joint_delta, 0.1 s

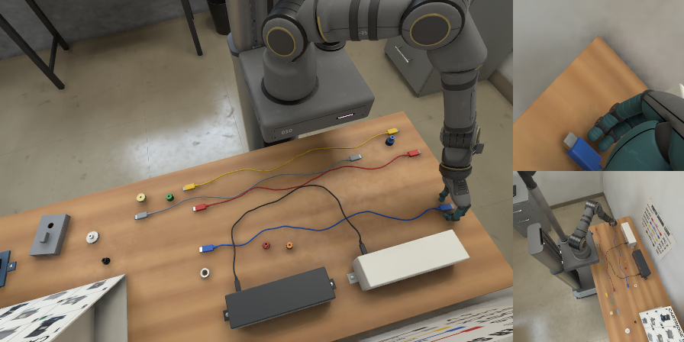R joints -49 65 3 89 94 -33 -46, 425 329 13, 0 0 -100, 99 -10 0, 31, tips 13 17 104, 18 61 105, 3 61 105. Torso joints 584. Base. Camera 591 -180 769, -49 5 -87, 25 96 -8

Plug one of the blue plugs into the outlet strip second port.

R499500499500499500502497t500503500i500498500m501498500 B500500500
